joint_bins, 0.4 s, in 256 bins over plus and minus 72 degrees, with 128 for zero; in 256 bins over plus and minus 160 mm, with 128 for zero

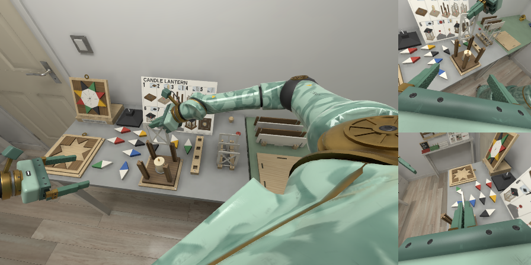R joints 59 54 -83 97 -118 18 -2, 545 -179 1081, 61 59 -53, 70 -72 -1, 2. L joints 43 32 -44 80 -106 78 -86, 505 99 1085, 7 -81 -58, -100 -8 -1, 110. Torso joints 509. Base. Head -38 49. Camera 84 -48 1544, 52 -40 -76, -61 -79 0

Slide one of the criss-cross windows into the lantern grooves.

123 123 124 118 135 118 122 1 128 128 128 128 128 128 128 255 128 128 128 128 128 128
